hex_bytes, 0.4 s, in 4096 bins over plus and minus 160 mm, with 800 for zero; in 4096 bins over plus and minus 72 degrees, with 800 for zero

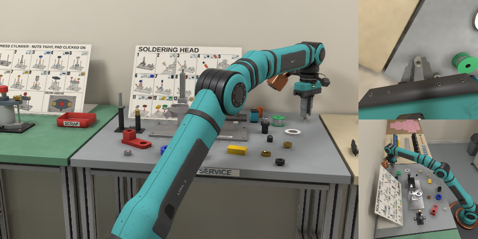R 478 435 1559, 0 100 -1, -77 0 -64, 20. Camera 468, 0 28 96, 100 0 0

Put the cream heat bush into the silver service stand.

7E389D60382181B79BFF5
